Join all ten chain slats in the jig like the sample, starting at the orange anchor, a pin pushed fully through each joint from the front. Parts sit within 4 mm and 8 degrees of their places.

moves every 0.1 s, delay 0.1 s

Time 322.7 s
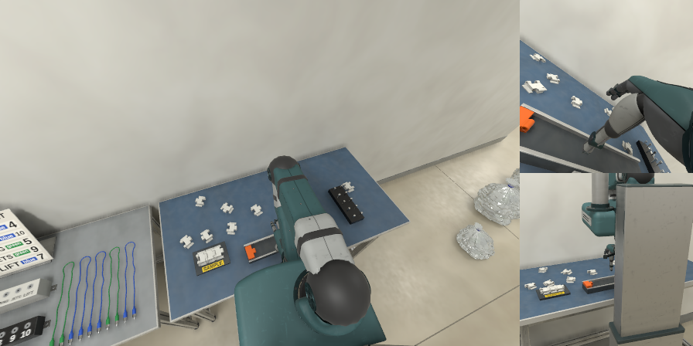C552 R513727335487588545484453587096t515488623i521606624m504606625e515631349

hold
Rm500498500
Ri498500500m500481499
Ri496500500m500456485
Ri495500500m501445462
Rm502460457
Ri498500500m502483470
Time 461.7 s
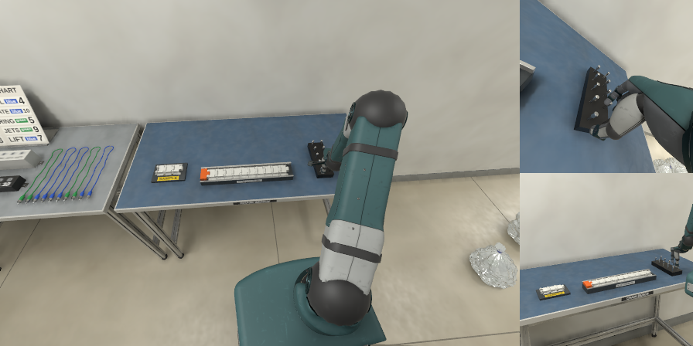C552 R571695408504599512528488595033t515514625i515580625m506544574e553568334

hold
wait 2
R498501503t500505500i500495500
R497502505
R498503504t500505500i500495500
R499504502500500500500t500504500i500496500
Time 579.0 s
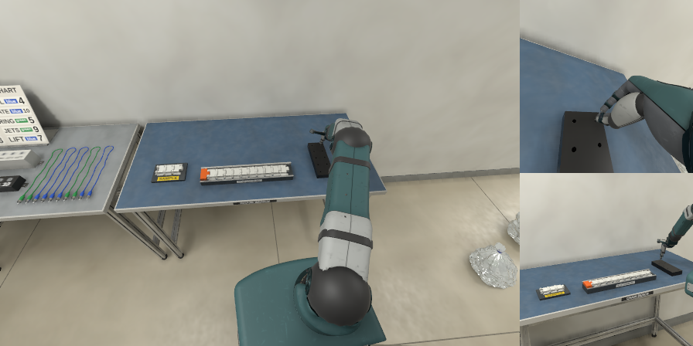C552 R578700455487597520548488587000t515538625i516558626m506543571e555602348

Rm500500497
hold
R500498500m500500497
R500491500
R499482499500498498500
R496477497498491492500m500501498
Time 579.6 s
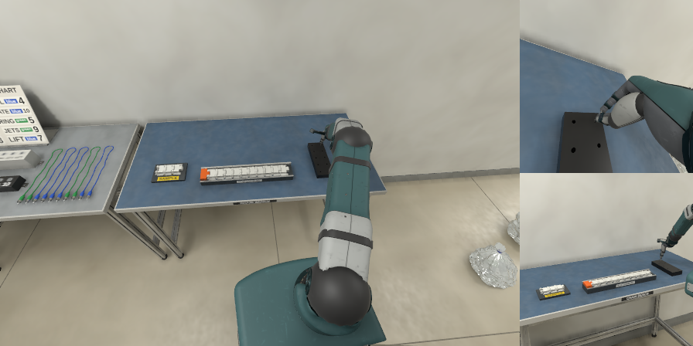C552 R578697455487597520548488587000t515538625i516558626m507543567e555599347

R491477493496483485500
R481482483494473476500
R471488472492465470500
R464492465492461467500
R462495461493459466500
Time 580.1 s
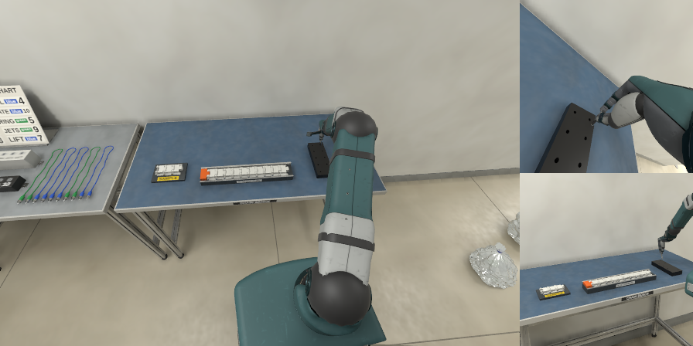C552 R570688446519597513500487599000t515538625i516558626m507545565e548582343

R461498458493459466500
R460499456494459466500
R460501455495459466500
R461502454496459467500
R462504454497459466500
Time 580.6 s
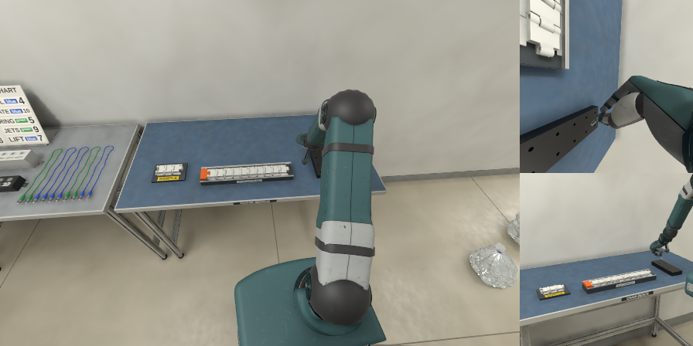C552 R551686424558573536432519571000t515538625i516558626m507545565e537567335

R463505454498458466500
R465506454499458466500
R467506456500459467500
R470507458501460467500
R473507462502461468500
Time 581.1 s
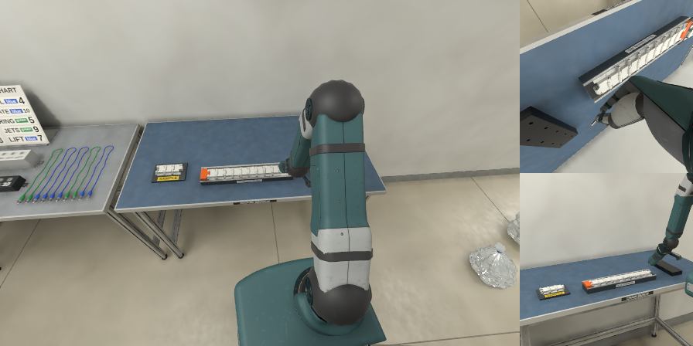C552 R532687402549538579427567513000t515538625i516558626m507545565e527562331

R478508469503465470500
R484508476503470474500
R490507485503478480500
R496506492502485486500
R499504496501492492500
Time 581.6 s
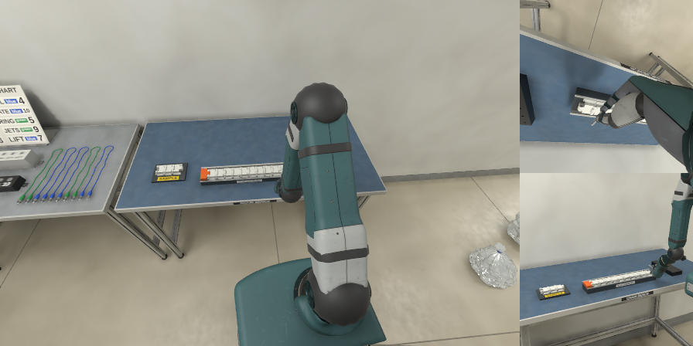C552 R522690389513519597466593487000t515538625i516558626m507545565e523565333

R500501499
R500500500
hold
hold
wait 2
R500505501499500500500
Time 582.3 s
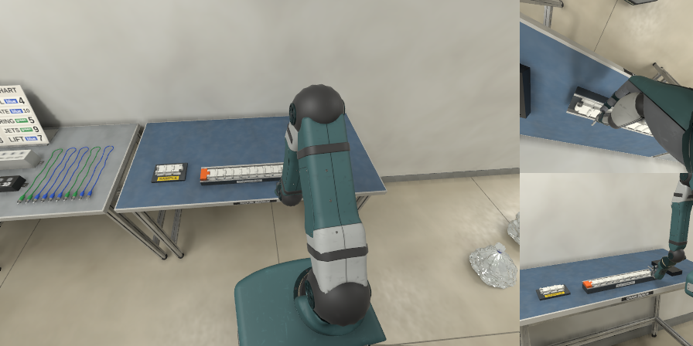C552 R522691389509517598471595486000t515538625i516558626m507545565e523565334

R500512501498501501500
R500520501498501501500
R500525501
R499524502
R499520503
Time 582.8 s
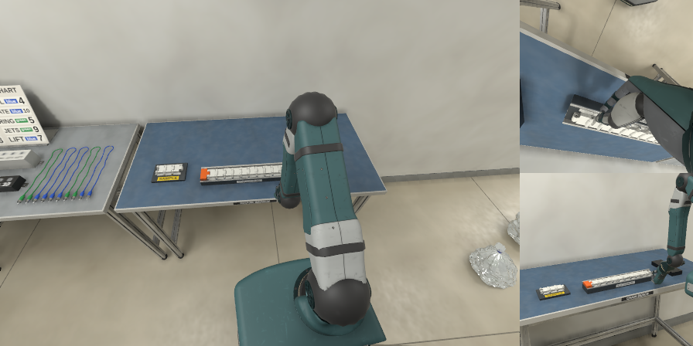C552 R522701389510520598470594484000t515538625i516558626m507545565e522574339

R500513504
R500506505
R499502506
R499500507
R499499507
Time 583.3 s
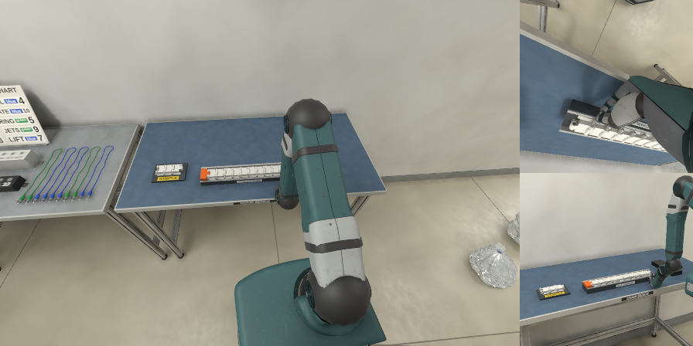C552 R521705392510520598470594484000t515538625i516558626m507545565e522578342

R500499507
R500500508
R500500508t502509498m500500499
R500500506
hold
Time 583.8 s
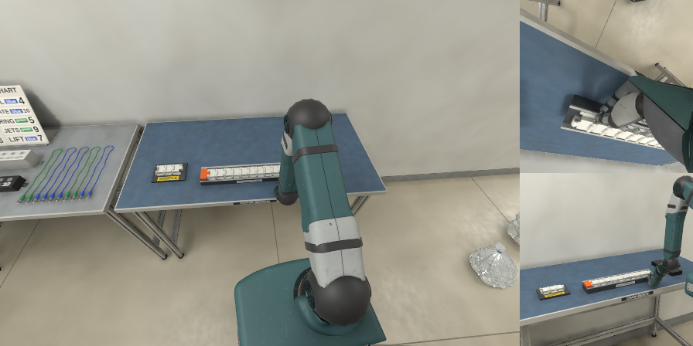C552 R521705396510520598470594484000t515538625i516558626m507545565e522578342

R500500501
hold
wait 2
Rt501504499i501496499
Rt499500500i500499500
Rt500498500i500502500
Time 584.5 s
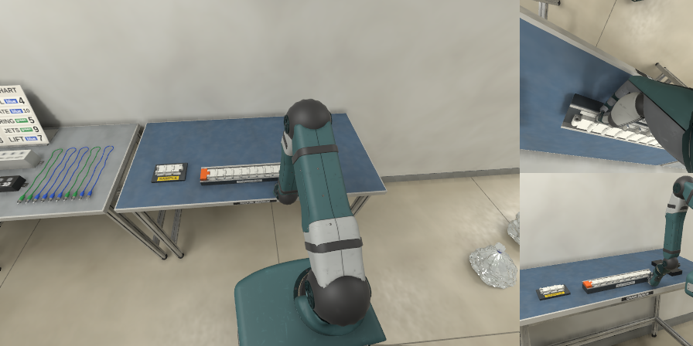C552 R521705396510520598470594484000t516538625i516558626m507545564e522578342

Rt500496500i499504500
Rt500492499i499507499m500500502
Rt500494499i499505499m500499505
Rt500497499i500501499m500500504
Rm500501504
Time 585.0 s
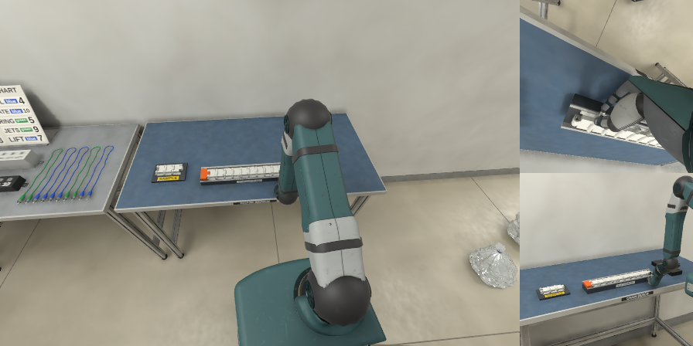C552 R521705396510520598470594484009t515530625i515565625m507544568e522578342

Rt500501500i500498500m500501503
hold
Rm499500502
hold
R500500498m500500502
R500500494
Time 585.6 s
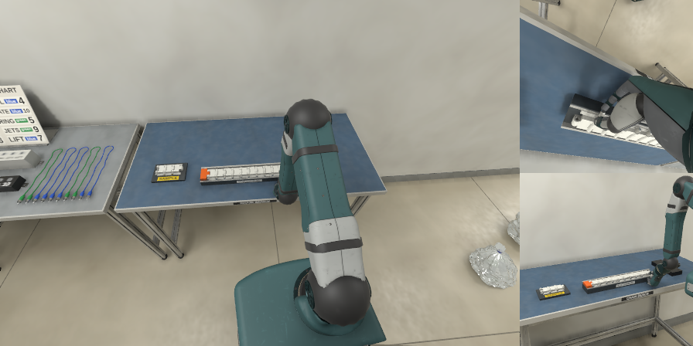C552 R521705396510520598470594484008t515531625i515563625m506545572e522578342

R501500491500499499500m500499501
R501500490m500499501
R502496493497499498500
R503490497491497495500
R504489501490496494500
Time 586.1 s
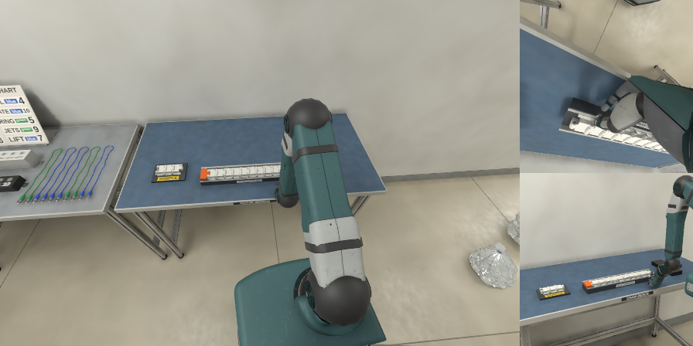C552 R522704392509523597473594480007t515531625i515563625m506544574e523574339

R502493503
R501498506
R500500508502501501500
R500499509503501501500
R499498508
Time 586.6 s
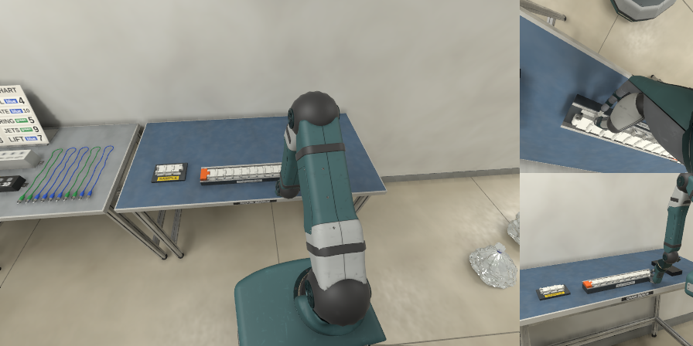C552 R522702395507528596477594475007t515531625i515563625m506544574e523572338

R499498508501500500500
R499499509
R500499508
R500499505
hold
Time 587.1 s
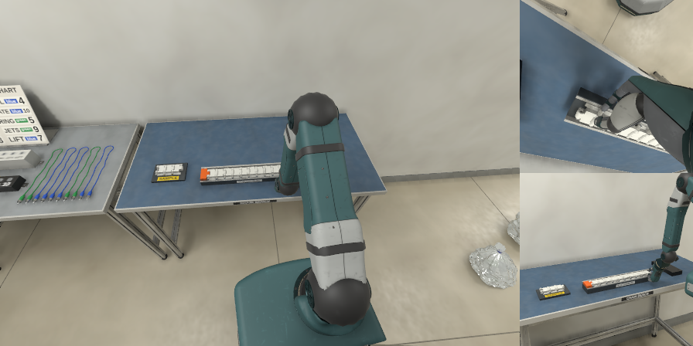C552 R522701399507526596477594476007t515531625i515562625m506544574e523572339

hold
hold
hold
R500491494t500489500i500513500
R501480486t500484500i500521500
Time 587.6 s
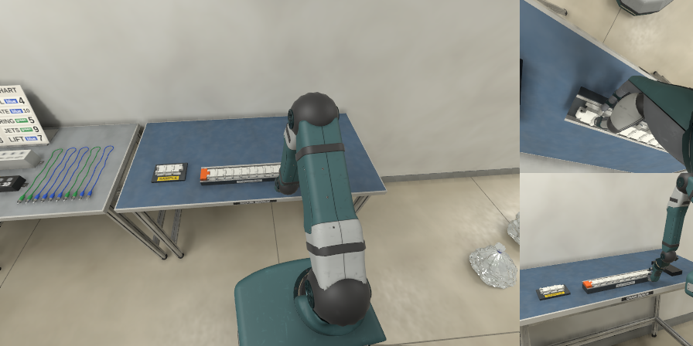C552 R522700399507526596477594476008t515530625i515563625m506544574e523571338

R502465482496500500500t500486500i500516500
R502454483492500499500i500506500
R502449484490500499500i500499500
R502451485490500499500
R502461488492500499500
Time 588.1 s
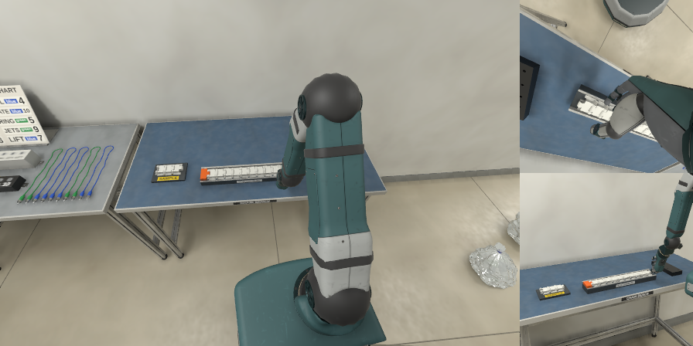C552 R522679390507537593478591466032t515515625i515580626m506544574e526549318

R501472491494500499500
R501485496496500499500
hold
hold
hold
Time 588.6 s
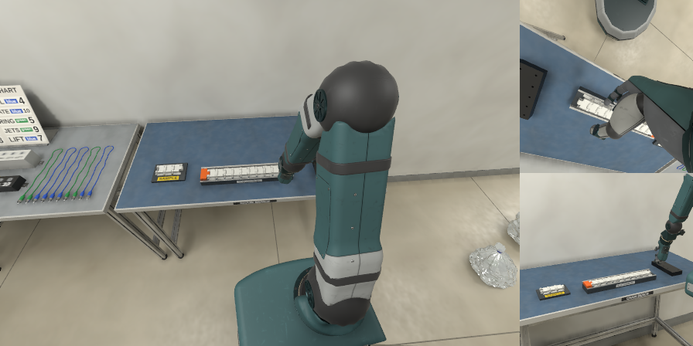C552 R523670387508544590479589459032t515515625i515579626m506544574e527544310

hold
hold
hold
hold
hold
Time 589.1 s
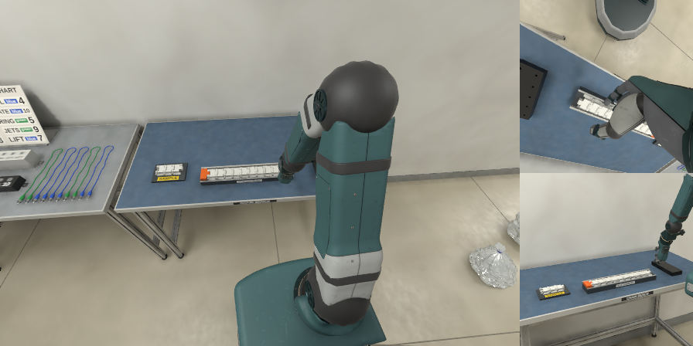C552 R523670387508544590479589459032t515515625i515579626m506544574e527544310

hold
hold
hold
hold
hold
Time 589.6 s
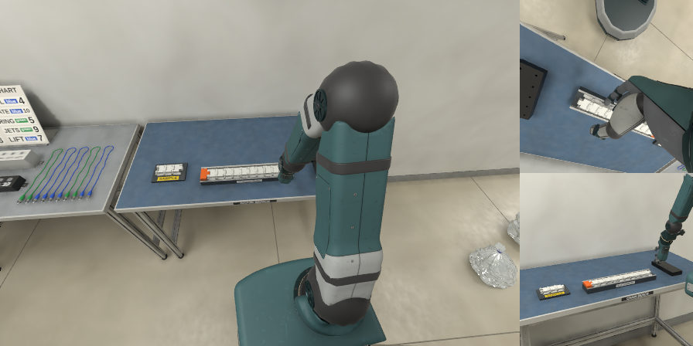C552 R523670387508544590479589459032t515515625i515579626m506544574e527544310

done
